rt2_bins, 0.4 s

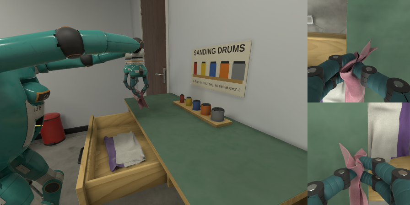R 625 -112 996, -1 -1 -100, -100 -1 1, 0, tips 0 -9 145, 12 8 147, -12 7 146. L 631 115 996, 1 -1 -100, 100 1 1, 0, tips 0 -1 144, 12 -13 149, -12 -19 145. Base. Camera 459 -826 1160, 31 91 -28, 94 -33 -5

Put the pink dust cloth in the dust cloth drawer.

0 128 128 128 128 128 128 255 128 128 128 128 128 128 128 128 128 128 128 128 128 128 128 255 128 128 128 128 128 128 128 128 128 122 75 128
